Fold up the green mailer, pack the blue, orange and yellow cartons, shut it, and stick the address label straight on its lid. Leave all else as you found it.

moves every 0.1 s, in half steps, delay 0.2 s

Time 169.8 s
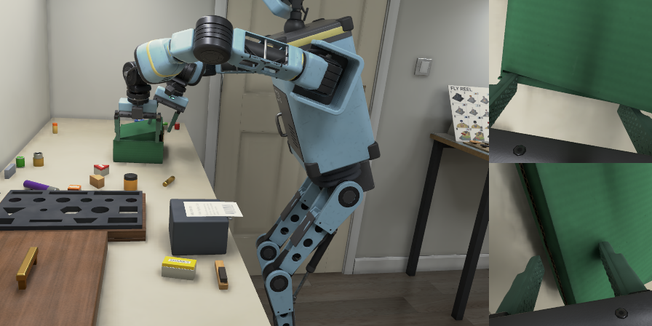C516 R433587629465594495408465485061e462535709 L424591594498599514599500516110e481507542

R506510501
R506512501
R506512503
R506512503
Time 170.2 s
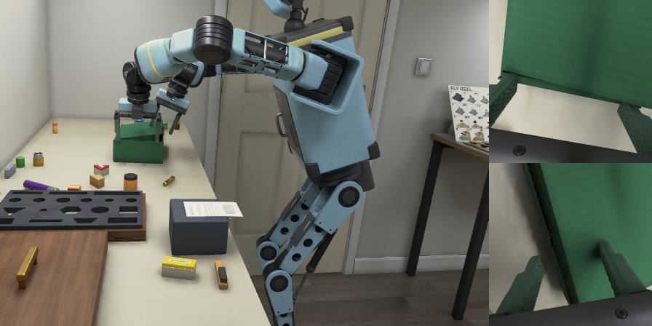C516 R434588630466594495408465485061e462536709 L424591594498599514599500516110e481507542

R504512501
R504512501
R504512501
R504512501
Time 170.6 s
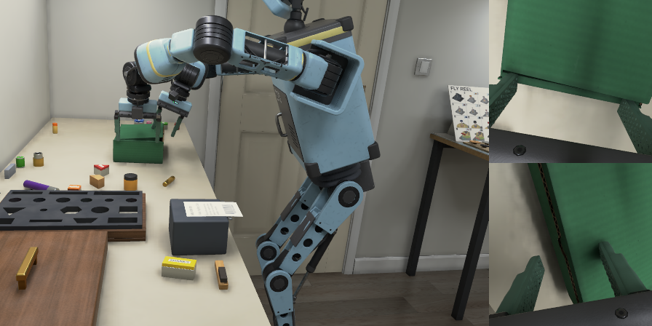C516 R436591630466594495408465485061e463537709 L424591594498599514599500516110e481507542

R504512501
R502516502
R500516502
hold
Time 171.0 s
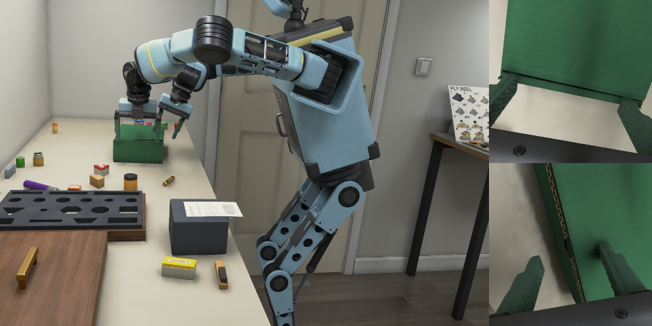C516 R437592630465594495408465485061e463539710 L424591594498599514599500516110e481507542

hold
hold
R498502500 L500512498
R500494500 L500498498
R500470500 L502474498500502502500
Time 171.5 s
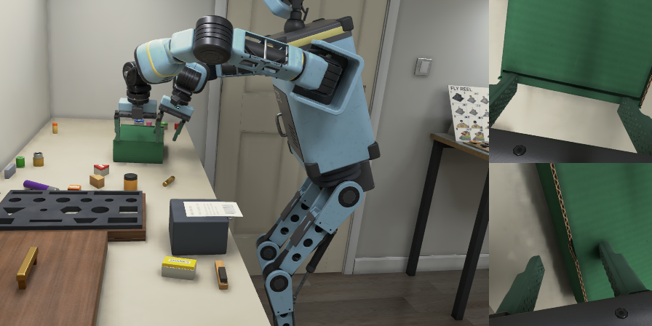C516 R438594630466594494407465485061e463540710 L424591594498599514599500516110e481507542

R500444500 L502446498e511464496
R502432498e496460499 L502430498
R502438500 L502436500
R498460500 L498460502
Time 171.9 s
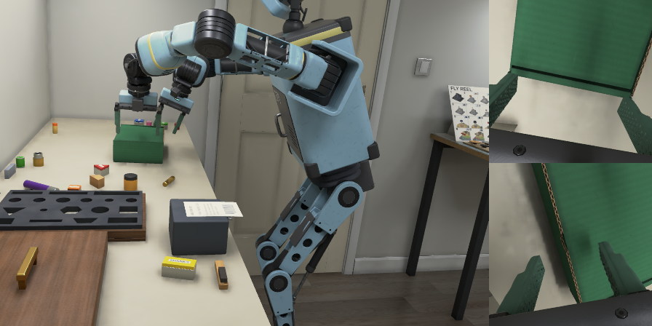C516 R438586630466594495407466485060e462536710 L424584593497599514599501515110e482503541

L500494498
hold
hold
hold
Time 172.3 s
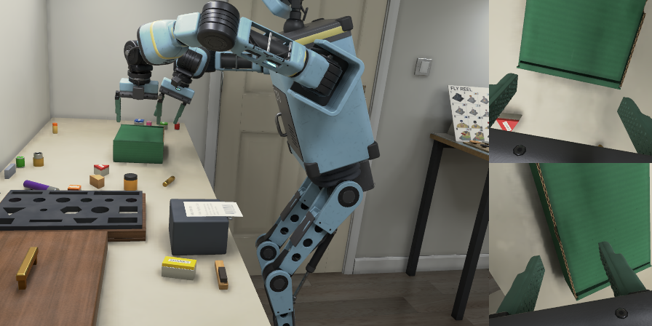C516 R438579630466594495407466485060e462531710 L424576593497599514599501516110e484499541

hold
L498504500
R498504498
L500504500
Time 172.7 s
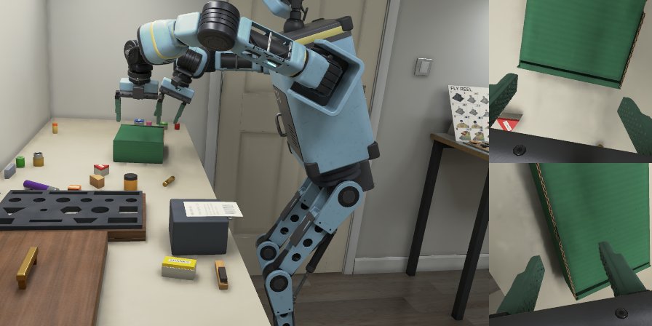C516 R438579630466594495407466485060e462531710 L424576593497599514599501516110e484499541

hold
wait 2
B500501500
B501503499
B501507499
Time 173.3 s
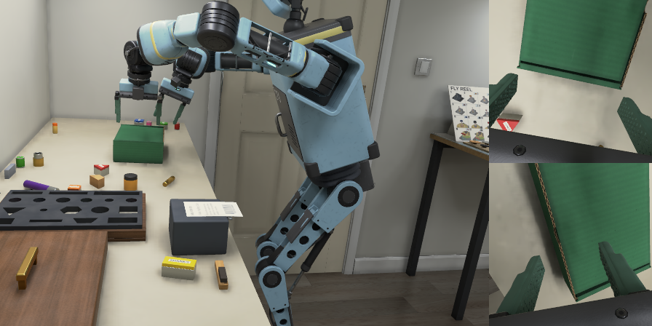C516 R437579630466594495407466485060e462531709 L424577593497599514599501515110e484499541

B501511498
B501514497
B502517496
B502520496
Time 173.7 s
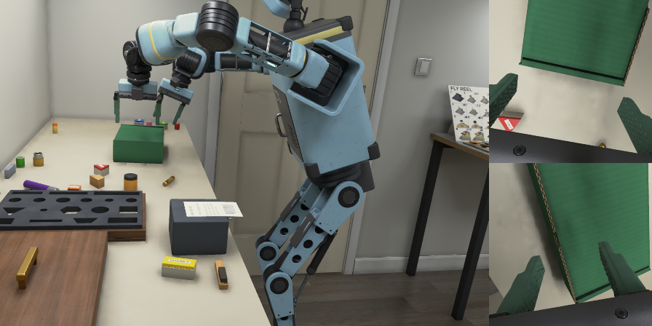C516 R437579628466594495407466485060e462531707 L423577591497599514599501515110e483499538

B502523495
B503526495
B503529494
B503531494
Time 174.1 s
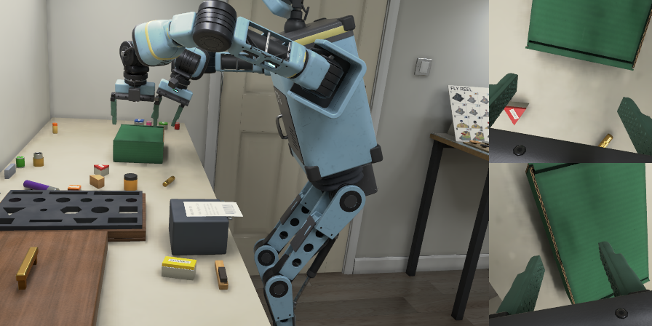C516 R437579621466594495407466486060e463531700 L423577584498599514599501514110e482499530

B504533493
L500500500 B504534493
R500500500 B504536493
B504537493
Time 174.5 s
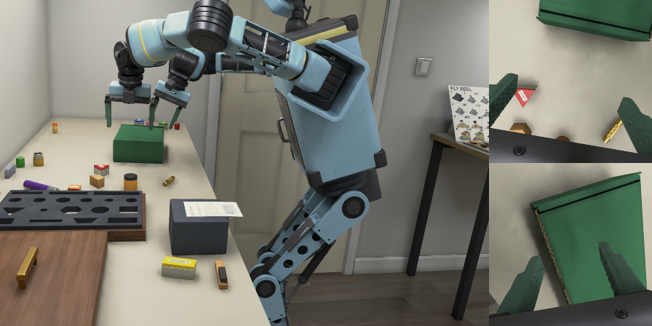C516 R437579609466594496407466488060e464531688 L422577573498599514599501512110e480499518

B504538492
B504538492
B504538492
B504538492
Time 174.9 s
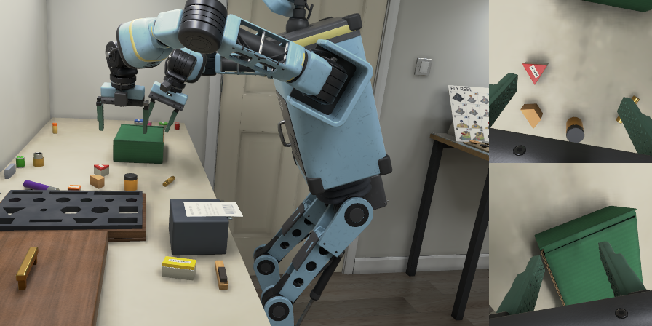C516 R436579596466594497407466490060e465531674 L420577560498599514600501510110e477499504

B504537492
B504536493
B504535493
B504534493
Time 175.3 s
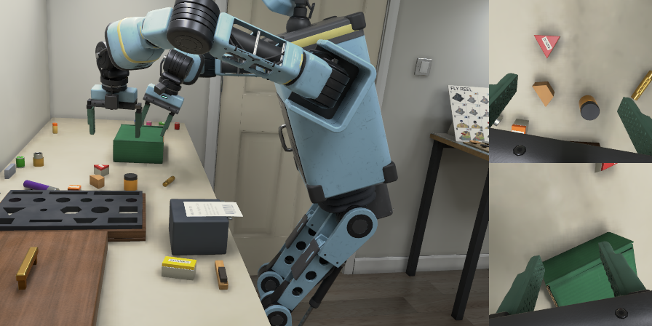C516 R435579582466594497406466493060e466531659 L418577547498599514600501507110e473499489

B503532493
B503529494
B503527495
B503525495
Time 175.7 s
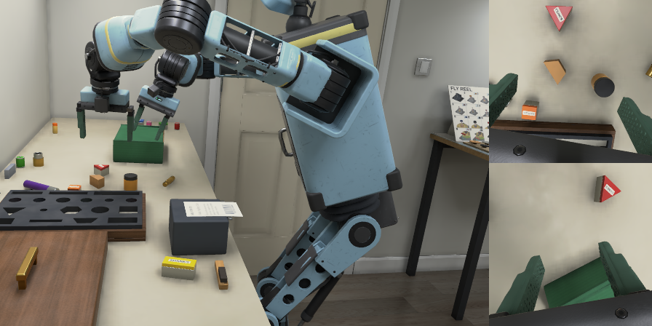C516 R433579569466594498406466495060e466531646 L416577534499599514600500505110e470499476

B502522495
B502518496
B501515497
B501512498
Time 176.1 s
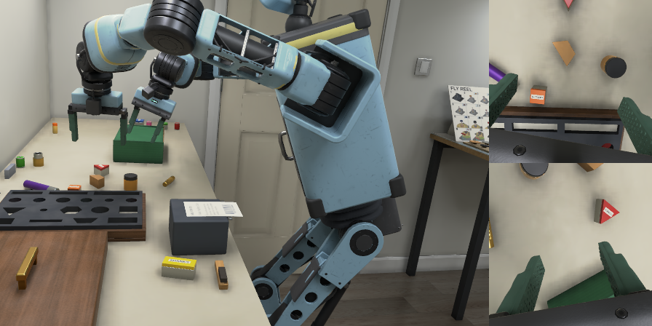C516 R432579560466594499406466496060e466531637 L414577526499599514600500503110e467499466

B501508498
B501505499
hold
hold
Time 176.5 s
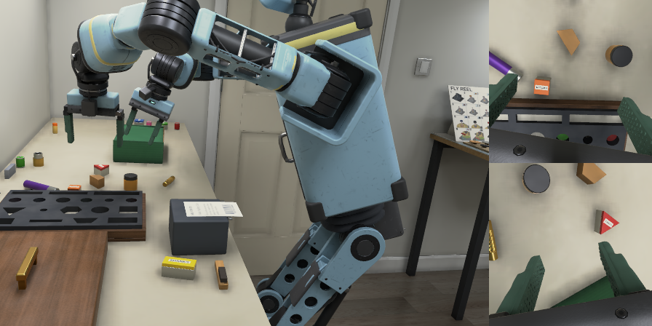C516 R431579556466594499406466497060e466531632 L413577521499599514600501503110e466499462

hold
hold
hold
L508500489497486495495
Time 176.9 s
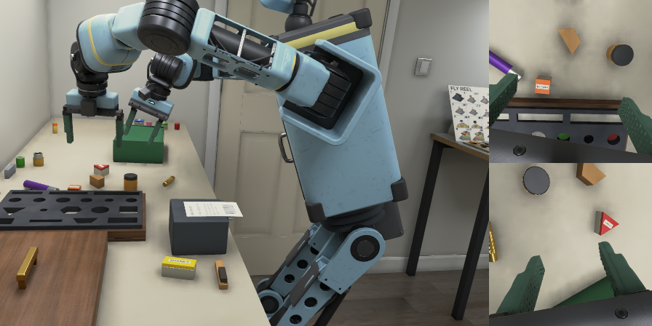C516 R431579556466594499406466497060e466531631 L413577521499599514600501503110e466499461

L518502479492470488500
L525502470489456484500e504498489
L530502465485448481496e504500489
L535502461483444479500e505502485
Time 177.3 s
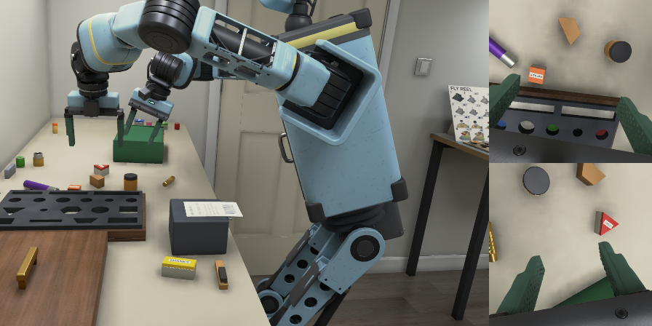C516 R431579556466594499406466497060e466531631 L416577518503599510598495518105e466498461

L535502459483442479497e503506480
L535502461485442479500
L535500463485442479497e504508476
L537500462483442479500e506508477
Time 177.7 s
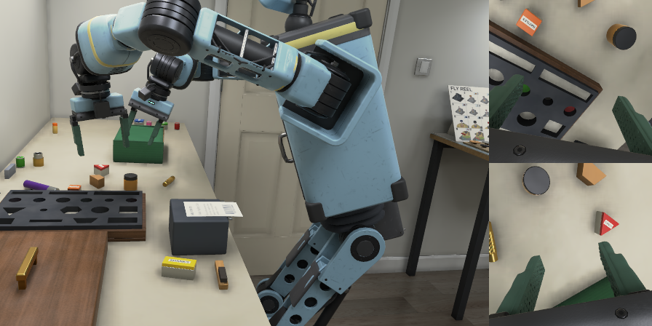C516 R431579556466594499406466497060e466532631 L423578509515599502580486559098e467499457

L537502462484440477496e506512475
L535498463483440479500e507514473
L537502464484442477497e508522467
L534500467485442479500
